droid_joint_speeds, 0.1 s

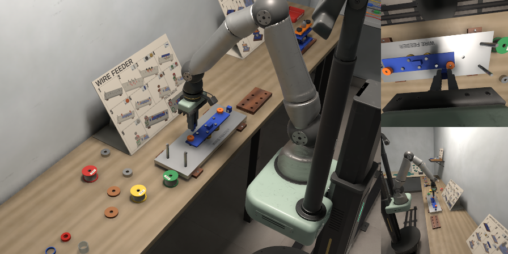R joints -2 19 3 125 -2 36 7, 441 36 107, 0 0 -100, 0 100 0, 13. Torso joints 501. Base. Camera -342 1155 1201, 45 -63 -63, -82 -58 0

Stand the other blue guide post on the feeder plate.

[-0.38, 0.02, 0.09, 0.07, -0.04, -0.08, 0.45, 1.00, 0.000, 0.000, 0.000, 0.00]
